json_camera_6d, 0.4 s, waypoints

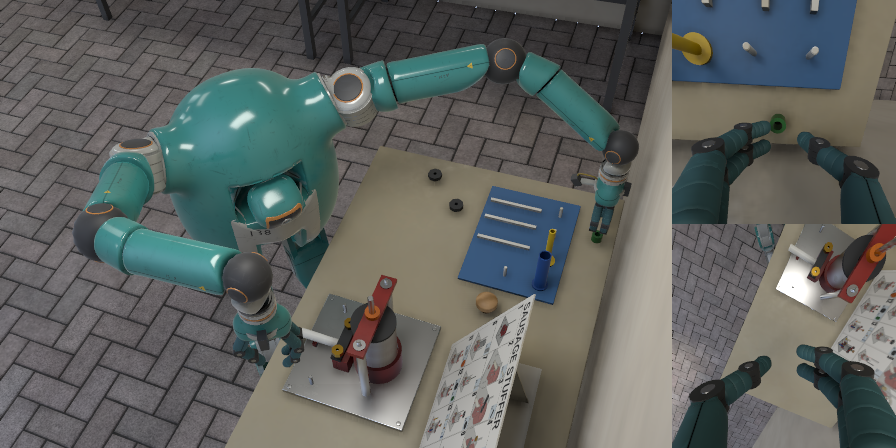R -105 222 1275, 9 62 78, 99 -16 1, 27, tips 0 -22 145, 12 22 147, -12 21 147. L 610 -11 1752, 10 63 77, 38 -74 55, 28, tips 0 23 145, 12 -22 146, -12 -22 146. Base. Camera 1463, -10 -63 -77
{"right": {"position": [-0.105, 0.222, 1.275], "rotation": [-0.132, -0.766, 0.629, 0.987, -0.160, 0.012], "gripper": 0.027, "thumb": [0.000, -0.022, 0.145], "index": [0.012, 0.022, 0.147], "middle": [-0.012, 0.021, 0.147]}, "left": {"position": [0.610, -0.011, 1.752], "rotation": [-0.919, -0.240, 0.312, 0.381, -0.742, 0.551], "gripper": 0.028, "thumb": [0.000, 0.023, 0.145], "index": [0.012, -0.022, 0.146], "middle": [-0.012, -0.022, 0.146]}, "base": [0.000, 0.000, 0.000]}

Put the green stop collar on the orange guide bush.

{"right": {"position": [-0.105, 0.223, 1.276], "rotation": [-0.132, -0.767, 0.628, 0.987, -0.160, 0.013], "gripper": 0.027, "thumb": [0.000, -0.023, 0.145], "index": [0.012, 0.021, 0.147], "middle": [-0.012, 0.022, 0.147]}, "left": {"position": [0.613, 0.019, 1.778], "rotation": [-0.918, -0.236, 0.318, 0.381, -0.746, 0.546], "gripper": 0.027, "thumb": [0.000, 0.021, 0.145], "index": [0.012, -0.021, 0.146], "middle": [-0.012, -0.020, 0.146]}, "base": [0.000, 0.000, 0.000]}
